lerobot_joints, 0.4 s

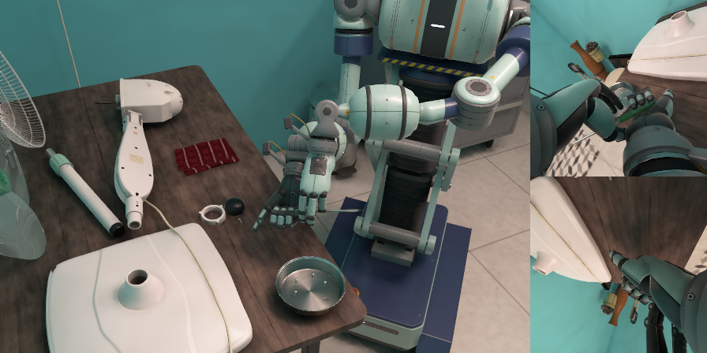R joints 19 -7 5 101 4 -56 172, 691 -218 128, 98 3 19, 19 10 -98, 0, tips 68 94 79, 22 41 62, 5 41 62, -12 38 59. L joints 81 -13 -88 58 44 -84 85, 617 -159 125, -1 -1 -100, -98 -20 1, 40, tips 15 -19 125, 24 -74 126, 6 -74 126, -10 -40 66. Torso joints 347. Camera 1496 97 982, -71 -29 -64, -38 93 0
{"right_j1.pos": 18.8, "right_j2.pos": -7.0, "right_j3.pos": 5.0, "right_j4.pos": 101.4, "right_j5.pos": 4.4, "right_j6.pos": -55.5, "right_j7.pos": 172.2, "right_grip.pos": 0, "right_thumb_x.pos": 68.3, "right_thumb_y.pos": 93.9, "right_thumb_z.pos": 79.3, "right_index_x.pos": 21.9, "right_index_y.pos": 40.8, "right_index_z.pos": 62.5, "right_middle_x.pos": 4.7, "right_middle_y.pos": 41.3, "right_middle_z.pos": 62.2, "right_ring_x.pos": -11.8, "right_ring_y.pos": 38.4, "right_ring_z.pos": 59.0, "left_j1.pos": 81.4, "left_j2.pos": -12.8, "left_j3.pos": -87.8, "left_j4.pos": 58.1, "left_j5.pos": 43.5, "left_j6.pos": -84.3, "left_j7.pos": 84.9, "left_grip.pos": 41, "left_thumb_x.pos": 15.3, "left_thumb_y.pos": -19.3, "left_thumb_z.pos": 124.8, "left_index_x.pos": 23.5, "left_index_y.pos": -74.0, "left_index_z.pos": 125.7, "left_middle_x.pos": 6.0, "left_middle_y.pos": -74.1, "left_middle_z.pos": 125.7, "left_ring_x.pos": -9.8, "left_ring_y.pos": -40.4, "left_ring_z.pos": 65.8, "t1.pos": 346.5}

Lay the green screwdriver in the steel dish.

{"right_j1.pos": 18.8, "right_j2.pos": -7.0, "right_j3.pos": 5.0, "right_j4.pos": 101.4, "right_j5.pos": 4.4, "right_j6.pos": -55.6, "right_j7.pos": 172.2, "right_grip.pos": 0, "right_thumb_x.pos": 64.2, "right_thumb_y.pos": 96.1, "right_thumb_z.pos": 79.9, "right_index_x.pos": 22.9, "right_index_y.pos": 43.8, "right_index_z.pos": 56.5, "right_middle_x.pos": 4.9, "right_middle_y.pos": 44.8, "right_middle_z.pos": 55.8, "right_ring_x.pos": -11.7, "right_ring_y.pos": 40.9, "right_ring_z.pos": 53.7, "left_j1.pos": 81.4, "left_j2.pos": -13.1, "left_j3.pos": -87.8, "left_j4.pos": 57.5, "left_j5.pos": 43.5, "left_j6.pos": -84.2, "left_j7.pos": 84.8, "left_grip.pos": 17, "left_thumb_x.pos": 15.4, "left_thumb_y.pos": -32.7, "left_thumb_z.pos": 124.8, "left_index_x.pos": 23.5, "left_index_y.pos": -60.3, "left_index_z.pos": 125.7, "left_middle_x.pos": 6.0, "left_middle_y.pos": -61.1, "left_middle_z.pos": 125.7, "left_ring_x.pos": -9.9, "left_ring_y.pos": -40.8, "left_ring_z.pos": 65.1, "t1.pos": 346.5}
